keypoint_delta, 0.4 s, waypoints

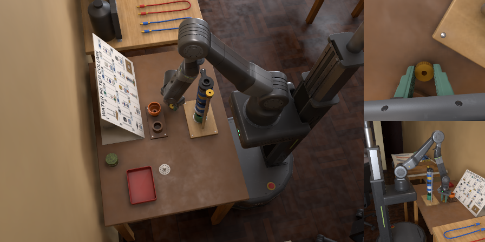R 0 1475 780, 0 100 0, 71 0 -70, 29. Base. Camera 1499, 3 90 43, 100 -3 0

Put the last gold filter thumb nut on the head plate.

R500356495503501489496501515 B500500500
